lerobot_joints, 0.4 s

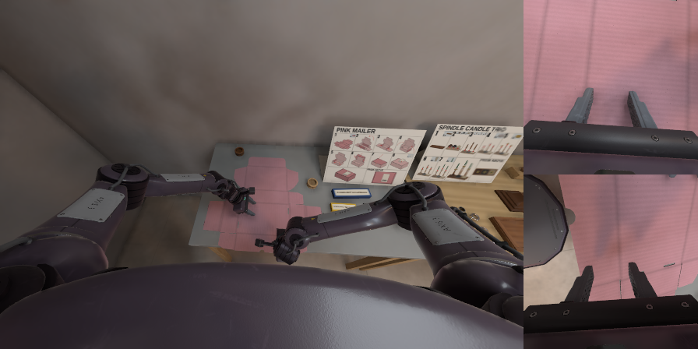R joints 57 24 -121 102 -39 -57 64, 306 -66 51, 34 0 -94, 94 0 34, 50. L joints 59 25 -114 64 -25 13 41, 462 66 18, 0 -50 -87, -100 0 0, 49. Torso joints 945. Base. Camera 127 3 824, 55 3 -83, 5 -100 0
{"right_j1.pos": 56.6, "right_j2.pos": 24.1, "right_j3.pos": -120.8, "right_j4.pos": 102.0, "right_j5.pos": -39.0, "right_j6.pos": -56.9, "right_j7.pos": 64.0, "right_grip.pos": 45, "left_j1.pos": 58.8, "left_j2.pos": 25.3, "left_j3.pos": -113.9, "left_j4.pos": 63.6, "left_j5.pos": -25.3, "left_j6.pos": 12.6, "left_j7.pos": 40.6, "left_grip.pos": 45, "t1.pos": 944.9, "forward.pos": 0.0, "left.pos": 0.0, "turn_left.pos": 0.0}

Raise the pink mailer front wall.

{"right_j1.pos": 49.5, "right_j2.pos": 13.8, "right_j3.pos": -120.6, "right_j4.pos": 91.4, "right_j5.pos": -37.7, "right_j6.pos": -58.7, "right_j7.pos": 64.8, "right_grip.pos": 45, "left_j1.pos": 57.7, "left_j2.pos": 23.8, "left_j3.pos": -114.2, "left_j4.pos": 60.4, "left_j5.pos": -24.6, "left_j6.pos": 13.7, "left_j7.pos": 40.1, "left_grip.pos": 45, "t1.pos": 944.3, "forward.pos": 0.1, "left.pos": 0.0, "turn_left.pos": 0.0}
